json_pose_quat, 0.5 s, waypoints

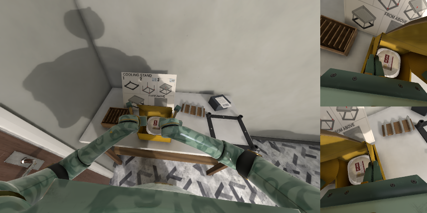R 460 -16 175, 67 -3 -74, -10 -99 -5, 2. L 458 163 174, 67 2 -75, 10 -99 6, 2. Base. Head 6 49. Camera 104 8 702, 66 7 -75, 10 -99 0
{"right": {"position": [0.460, -0.016, 0.175], "rotation": [0.007, -0.931, 0.056, -0.361], "gripper": 0.002}, "left": {"position": [0.458, 0.163, 0.174], "rotation": [0.009, 0.933, 0.055, 0.357], "gripper": 0.002}, "base": [0.000, 0.000, 0.000], "head": [0.100, 0.849]}

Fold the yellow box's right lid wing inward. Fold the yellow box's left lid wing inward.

{"right": {"position": [0.445, -0.015, 0.151], "rotation": [0.010, -0.902, 0.053, -0.428], "gripper": 0.000}, "left": {"position": [0.444, 0.161, 0.153], "rotation": [0.017, 0.902, 0.048, 0.428], "gripper": 0.000}, "head": [0.098, 0.848]}
